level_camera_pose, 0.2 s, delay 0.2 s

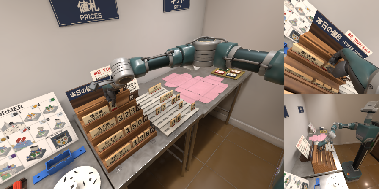R -174 351 499, -6 100 7, -64 -9 76, 3, tips 15 38 124, 23 55 125, 7 55 125, -10 42 56, -22 42 51. Base. Camera 519, -5 54 84, 100 9 0
R457588375494600507436491576003t500500500i500500500m500500500r500500500l500500500 B500500500

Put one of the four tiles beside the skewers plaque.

R457590375494600507436491576000t502517494i498492497m499491496l501499501
